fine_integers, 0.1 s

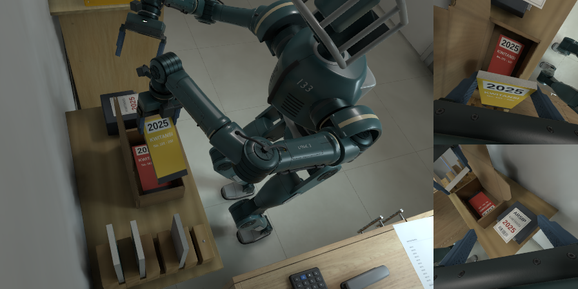R 511 -238 223, 40 65 -65, 85 -53 0, 110. L 508 1 201, 9 7 -99, -98 -17 -10, 89. Base. Camera 667 561 1036, -30 -46 -84, -93 32 16
51065,-23774,22274,-22126,-12307,-10248,11000,50783,121,20072,-23142,19478,-372,8943,0,0,0

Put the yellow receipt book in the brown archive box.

51049,-23779,22285,-22116,-12305,-10253,11000,50587,-1683,19168,-21882,20777,1111,8156,4,-1,0
